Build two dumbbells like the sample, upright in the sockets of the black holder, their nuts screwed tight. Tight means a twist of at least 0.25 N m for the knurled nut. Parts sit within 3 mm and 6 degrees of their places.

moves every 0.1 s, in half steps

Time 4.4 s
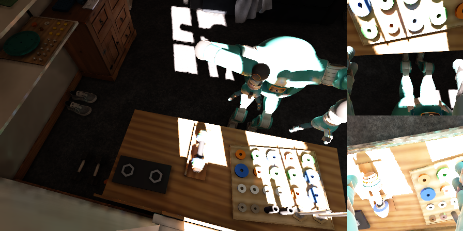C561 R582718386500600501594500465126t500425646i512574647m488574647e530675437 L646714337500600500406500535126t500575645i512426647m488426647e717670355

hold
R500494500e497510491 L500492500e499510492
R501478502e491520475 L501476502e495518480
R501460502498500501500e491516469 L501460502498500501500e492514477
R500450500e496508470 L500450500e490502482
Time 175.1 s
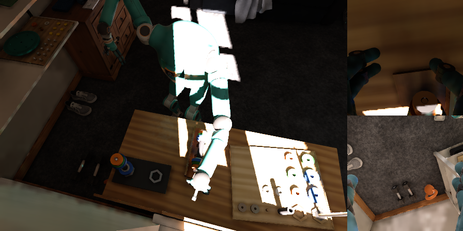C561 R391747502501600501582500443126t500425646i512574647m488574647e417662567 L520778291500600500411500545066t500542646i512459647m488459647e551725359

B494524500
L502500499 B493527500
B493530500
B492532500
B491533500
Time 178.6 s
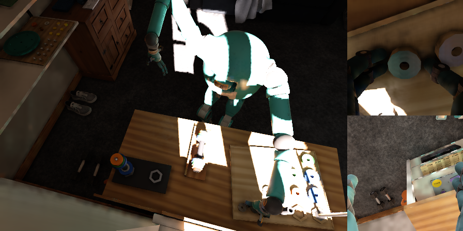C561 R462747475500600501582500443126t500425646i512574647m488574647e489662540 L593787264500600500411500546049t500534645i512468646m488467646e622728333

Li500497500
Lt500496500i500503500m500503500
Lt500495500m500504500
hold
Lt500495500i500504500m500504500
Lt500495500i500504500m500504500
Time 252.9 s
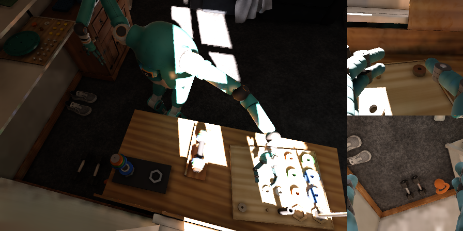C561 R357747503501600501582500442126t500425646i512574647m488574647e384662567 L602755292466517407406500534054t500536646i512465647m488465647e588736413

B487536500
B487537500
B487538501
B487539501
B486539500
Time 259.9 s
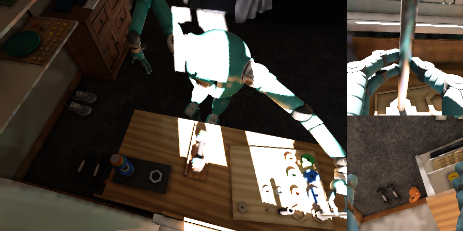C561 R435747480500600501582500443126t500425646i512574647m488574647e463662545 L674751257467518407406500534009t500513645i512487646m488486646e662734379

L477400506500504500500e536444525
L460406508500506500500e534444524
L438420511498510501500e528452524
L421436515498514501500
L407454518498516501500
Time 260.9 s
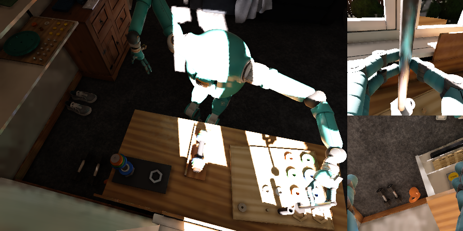C561 R435747480500600501582500443126t500425646i512574647m488574647e463662545 L631724265445518419417500556009t500513645i512487646m488486646e671718387

L393496520500520500500
L395496520500520500500
L395498520500520500500
L395500522498520501500
L393500522498520501500
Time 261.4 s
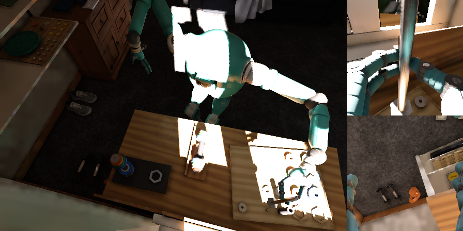C561 R435747480500600501582500443126t500425646i512574647m488574647e463662545 L601724271430518430429500571009t500513645i512487646m488486646e669716382

L393502520500518500500e480490462
L393504520500518500500e477486457
L395506520500520500500e475490458
L393508520501520502500
L393508520500520500500
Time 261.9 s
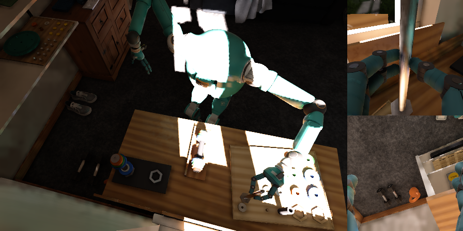C561 R435747480500600501582500442126t500425646i512574647m488574647e463662544 L571727277419517444443500582009t500513645i512487646m488486646e662714371

L393508522500520500500
L395510520500518500500
L395514520500518500500t500481491m500516493
L393514520500520500500
L393516520500520500500
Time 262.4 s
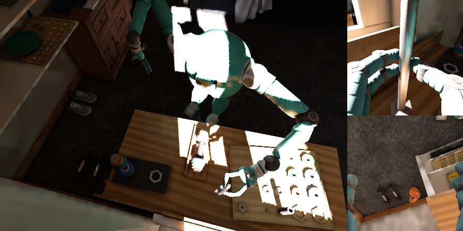C561 R435747480500600501582500443126t500425646i512574647m488574647e463662545 L542730282410518459459500591009t500513645i512487646m488486646e650717357

L393518520500520500500
L393518522500520500500e429526455
L393520522500520500500e424526459
L393520520500520500500
L393522520500518500500
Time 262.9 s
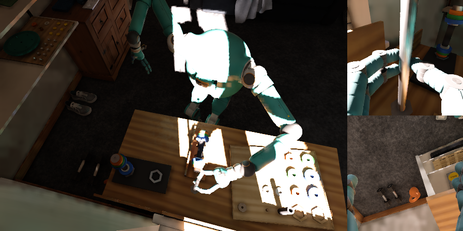C561 R435747480500600501582500442126t500425646i512574647m488574647e463662545 L516735288405518475475500597009t500513645i512487646m488486646e629725345

L395522522500518500500
L395522522500518500500
L395524522500514500500
L395524522500510500500
L404522521500508500500e413512492
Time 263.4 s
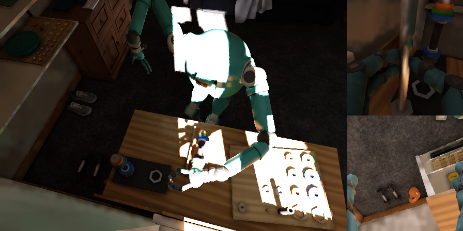C561 R435747480500600501582500443126t500425646i512574647m488574647e463662544 L483743294402518491491500600009t500513645i512487646m488486646e603735341

L415518517
L436512512
L459506510500500500500
L480502505
L496500501
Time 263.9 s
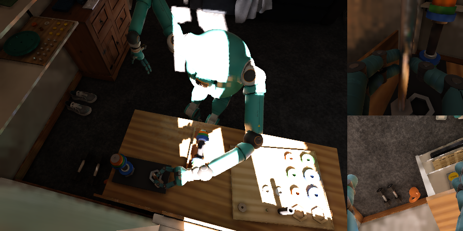C561 R435747480500600501582500443126t500425646i512574647m488574647e463662545 L468746297402518493493500600009t500513645i512487646m488486646e589736341

hold
hold
L494500513
L488502525
L481506536
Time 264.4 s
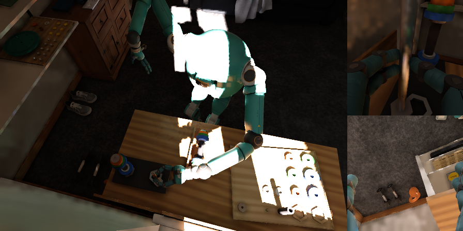C561 R435747480500600501582500442126t500425646i512574647m488574647e463662545 L467747300402518493493500600009t500513645i512487646m488486646e589736341

L480506541
L483506538
L488504525
L493510515
L495514510
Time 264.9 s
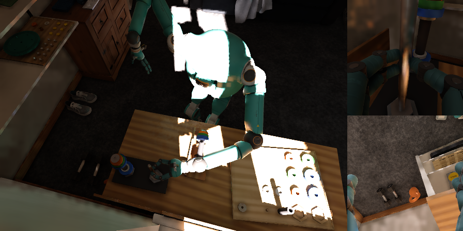C561 R435747480500600501582500442126t500425646i512574647m488574647e463662545 L463750308402518493493500600009t500513645i512487646m488486646e589736341

L499510503
hold
hold
hold
L501498502
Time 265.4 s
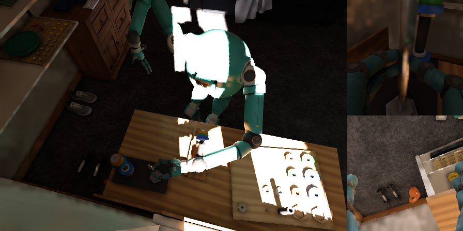C561 R435747480500600501582500443126t500425646i512574647m488574647e463662545 L462751308402518493493500600009t500513645i512487646m488486646e588738341

hold
L501498502
L501500502
L500504500
L500504500i500517492
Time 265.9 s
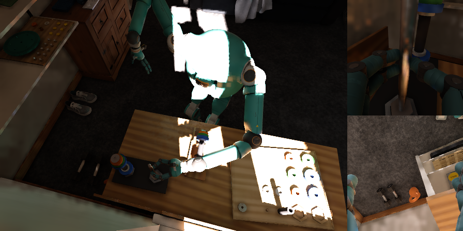C561 R435747480500600501582500443126t500425646i512574647m488574647e463662545 L462752308402518493493500600009t500513645i512487646m488486646e588738342

L500502500
L501502502
L501504502
L500504500
L500504500
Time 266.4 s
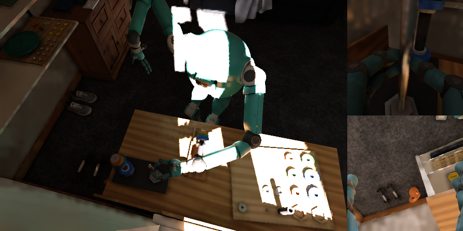C561 R435747480500600501582500443126t500425646i512574647m488574647e463662545 L462753308402518493493500600009t500513645i512487646m488486646e588739342

hold
L501502502
L500502500
L500504500
L500504500
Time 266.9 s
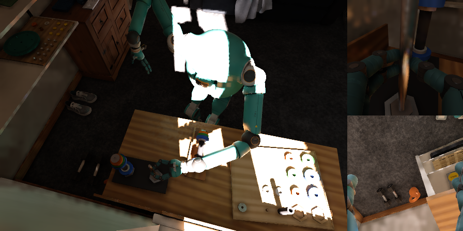C561 R435747480500600501582500442126t500425646i512574647m488574647e463662545 L462755308402518493493500600009t500513645i512487646m488487646e588740343

hold
L500498500
hold
hold
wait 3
L502498499
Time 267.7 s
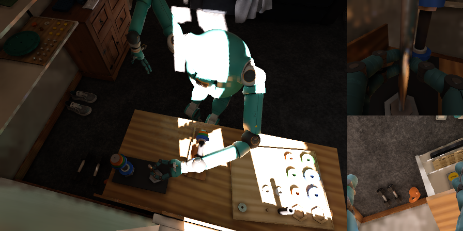C561 R435747480500600501582500443126t500425646i512574647m488574647e463662545 L462755308402518493493500600009t500513645i512487646m488487646e588740343

Le499514509
Le493530517
Le489538523
Le486540526
Le483540529
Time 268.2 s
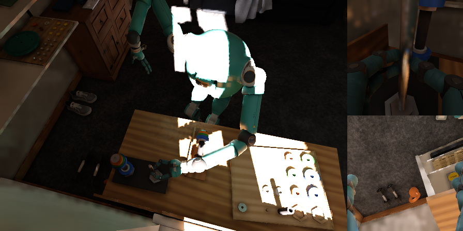C561 R435747480500600501582500443126t500425646i512574647m488574647e463662545 L462755308402518493493500600009t500513645i512487646m488487646e586748348

Le480540533
Le474540535
Le471538538
L500498500e467534539
Le463530540
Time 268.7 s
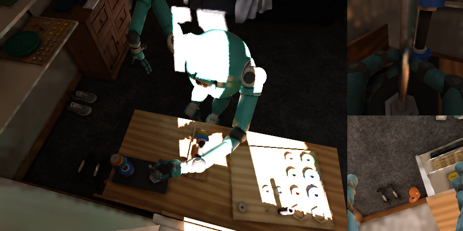C561 R435747480500600501582500443126t500425646i512574647m488574647e463662545 L462755308402518493493500600009t500513645i512487646m488487646e578758357

Le459526542
Le465518533
hold
hold
Lt500482492
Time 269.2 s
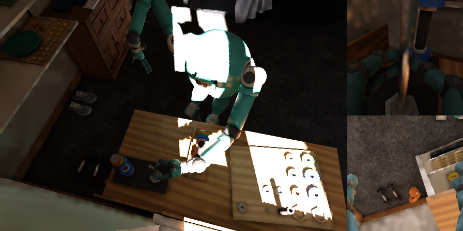C561 R435747480500600501582500442126t500425646i512574647m488574647e463662545 L462755308402518493493500600009t500513645i512487646m488487646e572762364

L500500500t500491497i500508497m500508497
Lt500500499i500500501m500499500
Lt500501500i500498500m500498500
Lt500502500i500497500m500497500
Lt500503500i500496500m500496500
Lt500509499i500491499m500492500
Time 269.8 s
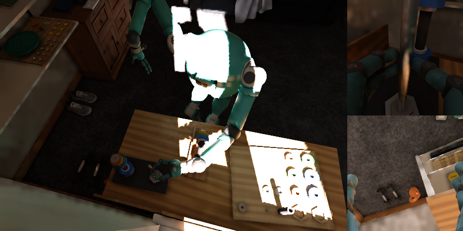C561 R435747480500600501582500443126t500425646i512574647m488574647e463662545 L462754308402517493493500600016t500517646i512484647m488483646e572762364

Lt500517500i500484500m500484501
Lt500522500i500478500m500477500
Lt500518500i500481500
hold
hold
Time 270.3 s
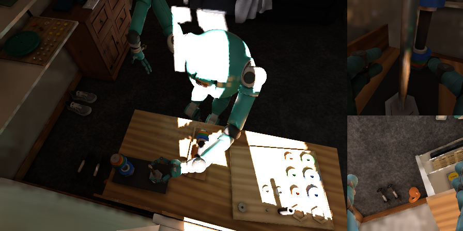C561 R435747480500600501582500443126t500425646i512574647m488574647e463662545 L462755308402518493493500600062t500540645i512461647m488461647e572762364

Lm500498500
hold
hold
L511494502
L530484502
L558472501499500498500
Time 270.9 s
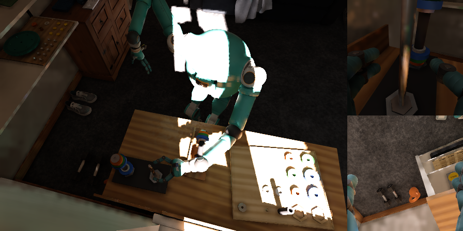C561 R435747480501600501582500443126t500425646i512574647m488574647e463662545 L465753309402518493493500600067t500543645i512458646m488458646e574763364

L582464499499498496500
L598470495495498493500
L604486493493500486500
L605498491490500478500
L608506488486498473500
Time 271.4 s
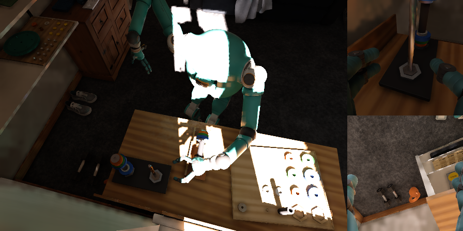C561 R435747480501600500582500443126t500425646i512574647m488574647e463662545 L494748307405531489491508599067t500543645i512458646m488458646e595764361

L606512488485500469500
L604514489486500467500
L604514489486500467500
L605514491484502465500
L604516493486502465500
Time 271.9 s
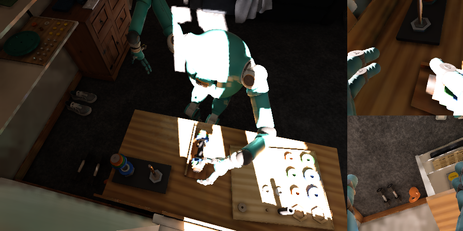C561 R435747480500600500582500442126t500425646i512574647m488574647e463662545 L524752304419556483497525597067t500543645i512458646m488458646e618757358

L604516495487502464500e569466503
L605516497487504464500
L604516500487504464500
L605516504487504464500
L604516506490504465500
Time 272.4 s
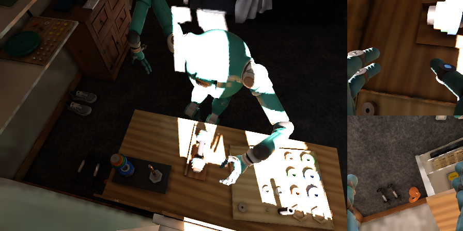C561 R435747480501600501582500442126t500425646i512574647m488574647e463662545 L553757304441578476509535593067t500543645i512458646m488458646e637747361

L602516507490504465500
L603518511491506463500
L602518513491506463500
L601516516491506463500
L602518519493506462500
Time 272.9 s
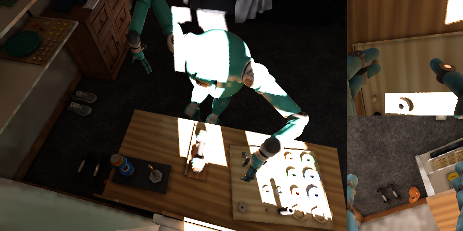C561 R435747480501600500582500443126t500425646i512574647m488574647e463662545 L582763308469591471527537589067t500543645i512458646m488458646e653736369

L603518523496506463500e543474538
L602518524496506463500
L600518526496508463500
L599518529498508463500
L600518531498506463500
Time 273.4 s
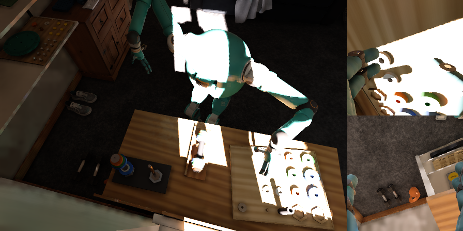C561 R435747480500600500582500443126t500425646i512574647m488574647e463662545 L608767314496595469543530585067t500543645i512458646m488458646e665729381

L599518533497506461500
L597518536499506462500
L597518536500506464500
L598518538501506468500
L596518538502504474500
